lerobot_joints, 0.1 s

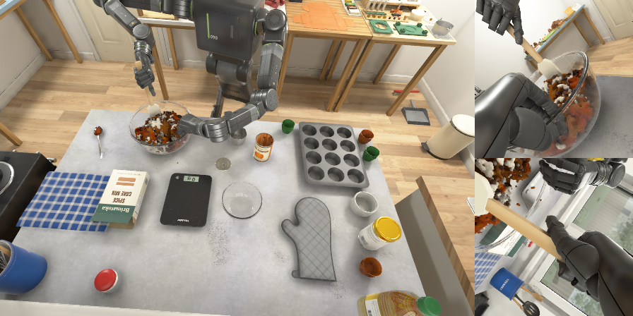R joints 115 60 -120 131 20 -44 -1, 505 -195 258, 91 -29 -31, 23 95 -21, 0, tips 64 98 76, 23 44 59, 6 45 53, -12 42 47, -28 38 44. L joints 52 12 -31 62 93 -92 -75, 497 17 103, -11 -40 -91, 24 88 -42, 0, tips 18 -39 124, 20 -53 125, 2 -49 125, -13 -47 121, -27 -50 109. Torso joints 382. Base. Camera 1067 416 865, -55 -17 -82, -35 94 4
{"right_j1.pos": 114.6, "right_j2.pos": 60.4, "right_j3.pos": -120.1, "right_j4.pos": 131.3, "right_j5.pos": 20.5, "right_j6.pos": -44.0, "right_j7.pos": -1.1, "right_grip.pos": 0, "right_thumb_x.pos": 64.4, "right_thumb_y.pos": 97.7, "right_thumb_z.pos": 76.3, "right_index_x.pos": 22.7, "right_index_y.pos": 44.3, "right_index_z.pos": 58.9, "right_middle_x.pos": 5.5, "right_middle_y.pos": 44.6, "right_middle_z.pos": 53.5, "right_ring_x.pos": -12.4, "right_ring_y.pos": 41.5, "right_ring_z.pos": 46.6, "right_little_x.pos": -28.3, "right_little_y.pos": 38.2, "right_little_z.pos": 44.1, "left_j1.pos": 52.0, "left_j2.pos": 11.6, "left_j3.pos": -30.6, "left_j4.pos": 61.6, "left_j5.pos": 93.0, "left_j6.pos": -92.2, "left_j7.pos": -74.7, "left_grip.pos": 0, "left_thumb_x.pos": 17.5, "left_thumb_y.pos": -38.6, "left_thumb_z.pos": 123.7, "left_index_x.pos": 19.6, "left_index_y.pos": -52.9, "left_index_z.pos": 125.1, "left_middle_x.pos": 1.9, "left_middle_y.pos": -48.6, "left_middle_z.pos": 124.9, "left_ring_x.pos": -12.9, "left_ring_y.pos": -46.6, "left_ring_z.pos": 121.5, "left_little_x.pos": -26.9, "left_little_y.pos": -49.7, "left_little_z.pos": 109.4, "t1.pos": 382.2, "forward.pos": 0.0, "left.pos": 0.0, "turn_left.pos": 0.0}

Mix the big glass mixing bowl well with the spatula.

{"right_j1.pos": 104.8, "right_j2.pos": 60.2, "right_j3.pos": -117.1, "right_j4.pos": 130.3, "right_j5.pos": 7.7, "right_j6.pos": -44.6, "right_j7.pos": 5.8, "right_grip.pos": 0, "right_thumb_x.pos": 64.3, "right_thumb_y.pos": 95.2, "right_thumb_z.pos": 79.4, "right_index_x.pos": 23.3, "right_index_y.pos": 45.1, "right_index_z.pos": 56.5, "right_middle_x.pos": 5.5, "right_middle_y.pos": 46.7, "right_middle_z.pos": 53.2, "right_ring_x.pos": -12.5, "right_ring_y.pos": 43.2, "right_ring_z.pos": 46.7, "right_little_x.pos": -28.5, "right_little_y.pos": 39.6, "right_little_z.pos": 42.7, "left_j1.pos": 51.8, "left_j2.pos": 11.7, "left_j3.pos": -30.5, "left_j4.pos": 62.0, "left_j5.pos": 93.0, "left_j6.pos": -92.0, "left_j7.pos": -74.3, "left_grip.pos": 0, "left_thumb_x.pos": 19.4, "left_thumb_y.pos": -72.1, "left_thumb_z.pos": 105.6, "left_index_x.pos": 20.0, "left_index_y.pos": -35.1, "left_index_z.pos": 116.5, "left_middle_x.pos": 5.0, "left_middle_y.pos": -39.7, "left_middle_z.pos": 120.1, "left_ring_x.pos": -12.2, "left_ring_y.pos": -44.0, "left_ring_z.pos": 120.3, "left_little_x.pos": -27.7, "left_little_y.pos": -48.4, "left_little_z.pos": 108.5, "t1.pos": 382.5, "forward.pos": 0.0, "left.pos": 0.0, "turn_left.pos": 0.0}
